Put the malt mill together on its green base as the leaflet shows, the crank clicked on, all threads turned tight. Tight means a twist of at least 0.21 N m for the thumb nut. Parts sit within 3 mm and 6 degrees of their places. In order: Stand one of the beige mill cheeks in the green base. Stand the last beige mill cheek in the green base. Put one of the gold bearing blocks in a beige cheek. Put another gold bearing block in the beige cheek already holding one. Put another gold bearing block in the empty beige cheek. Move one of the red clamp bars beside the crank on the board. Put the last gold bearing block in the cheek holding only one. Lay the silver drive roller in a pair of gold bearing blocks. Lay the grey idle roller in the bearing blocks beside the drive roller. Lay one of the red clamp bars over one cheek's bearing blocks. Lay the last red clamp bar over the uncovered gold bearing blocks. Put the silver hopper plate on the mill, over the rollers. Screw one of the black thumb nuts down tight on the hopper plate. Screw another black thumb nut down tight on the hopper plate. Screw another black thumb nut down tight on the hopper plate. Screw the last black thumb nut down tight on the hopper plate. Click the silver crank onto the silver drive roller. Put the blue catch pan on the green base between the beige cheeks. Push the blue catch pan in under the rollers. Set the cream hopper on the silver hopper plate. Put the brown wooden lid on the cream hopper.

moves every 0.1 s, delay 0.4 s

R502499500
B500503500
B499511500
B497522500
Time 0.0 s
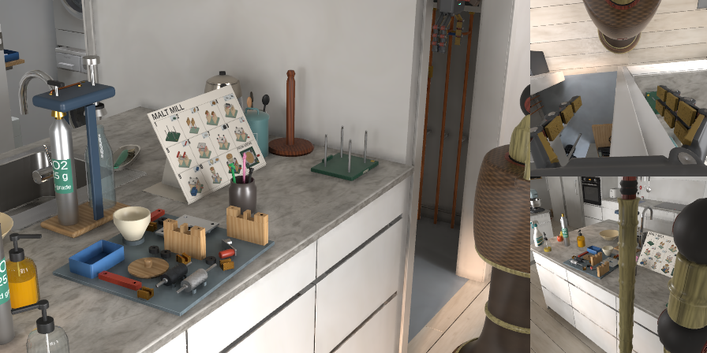C521 R656642923500600500440500420132e734562854

R499498496 B495533500
B494542500
B494548500
B494551500
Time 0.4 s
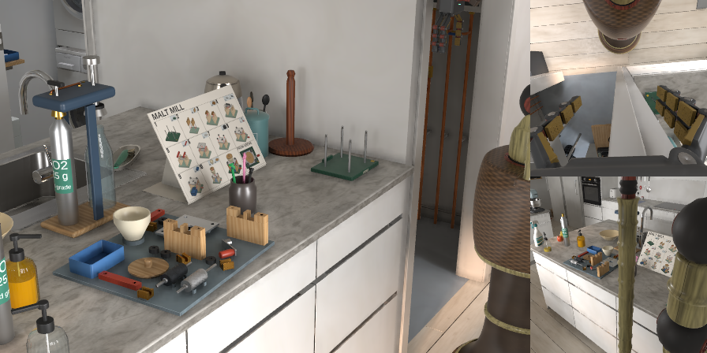C521 R655643922500600500440500420132e733562853

B494552500
B494550500
B494545500
B495538500
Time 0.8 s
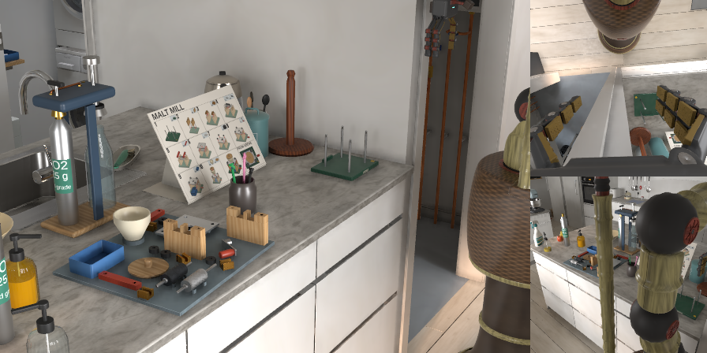C521 R647642907500600500440500420132e725563838

B496529500
B497518500
B499508500
B501505500
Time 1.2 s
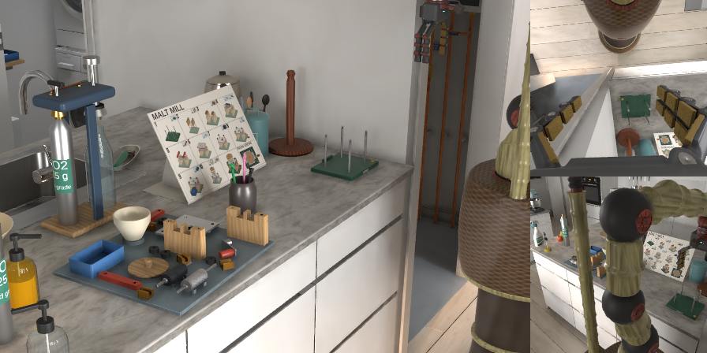C521 R635642886500600501440501420132e714562820

B502509500
B502517500
B503524500
B504531500
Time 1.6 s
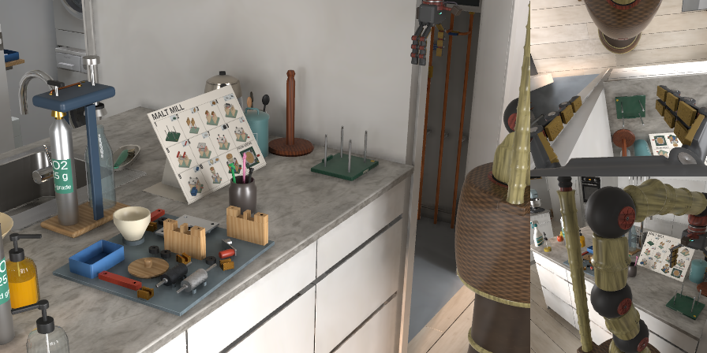C521 R632642881500600501440501420132e709562812

B504537500
B505543500
B506548500
B507553500
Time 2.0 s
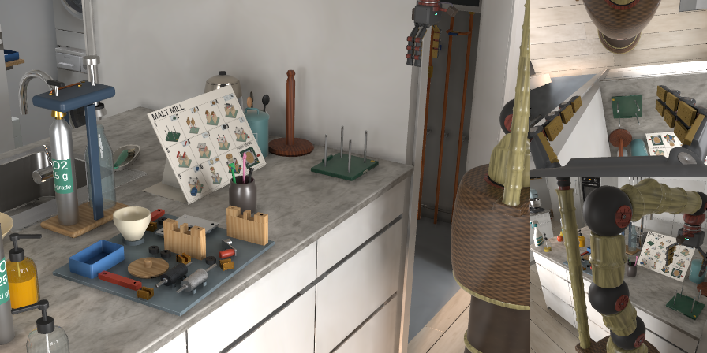C521 R627642875500600500440500420132e705562807

B507557501
B507561501
B508564500
B508566500
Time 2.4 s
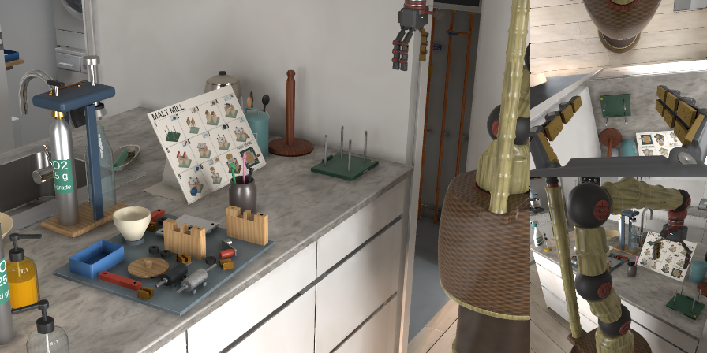C521 R614642862500600500440500420132e693562794

B508568500
B509569500
B509569500
B508568501
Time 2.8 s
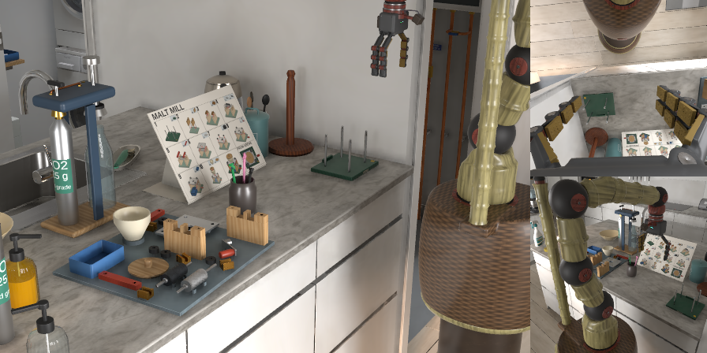C521 R595642842500600500440500420132e675562776

B508567501
B508565500
B508562500
B507559500
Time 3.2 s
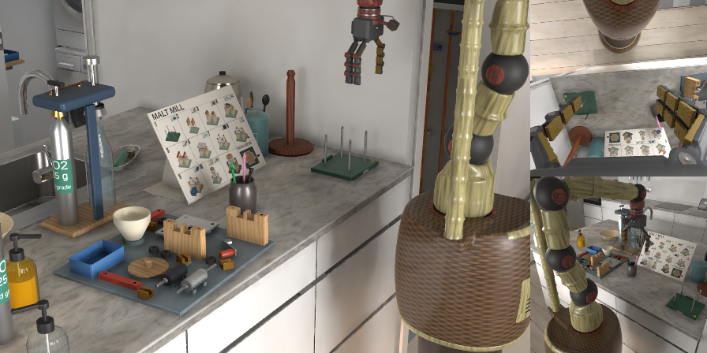C521 R574642820500600500440500420132e654562754

B507555500
B506550500
B505545501
B505540501
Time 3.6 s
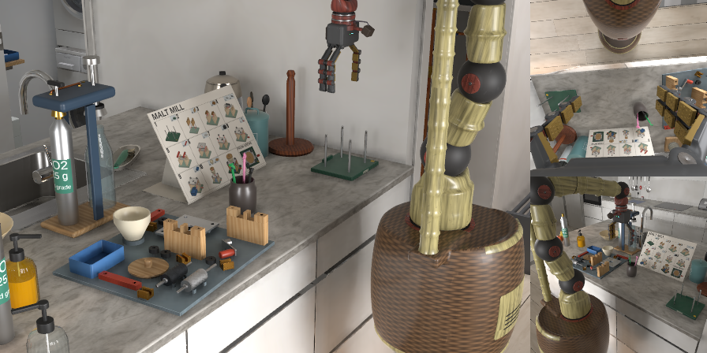C521 R555642800500600501440501420132e635562734

B504534500
B503527500
B503520500
B502513500
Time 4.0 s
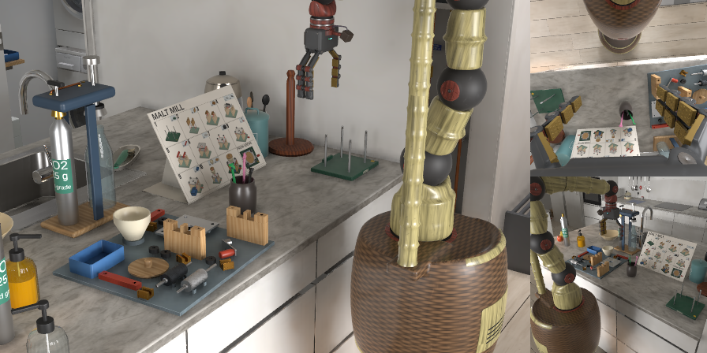C521 R541642785500600500441501420132e620562718

B501507500
hold
hold
R496507497
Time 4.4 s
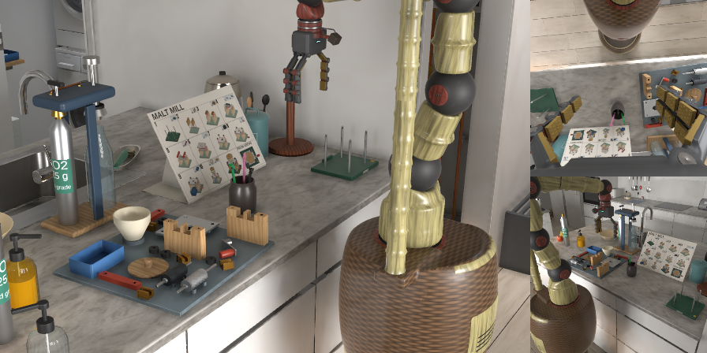C521 R533642777500600501441501420132e611562709

R488518494500499500460
R479531492500499500460
R473540490500498500460
R470547488
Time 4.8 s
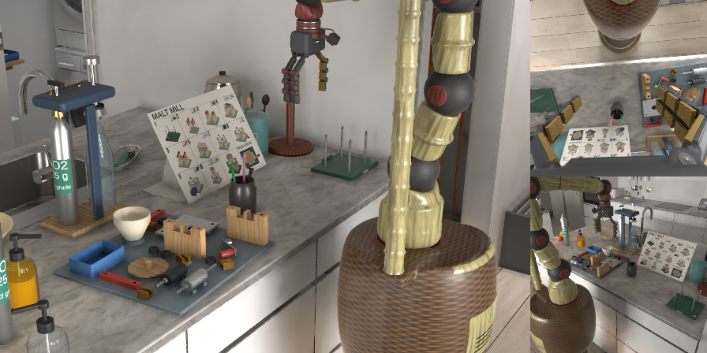C521 R533642776500600500441500420132e610562708

R468550487500497501500
R468552486499497502460
R468552486499497502460
R468551487500497502460
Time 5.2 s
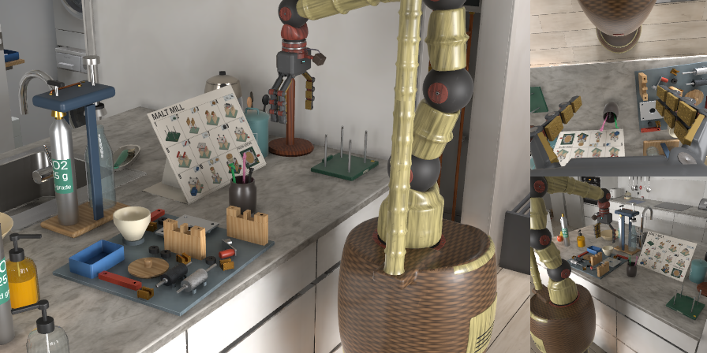C521 R522657773502600501442501418132e605562713

R469549488500497502460
R473543489500497502460
R477537491500498502460
R483531493499499502460
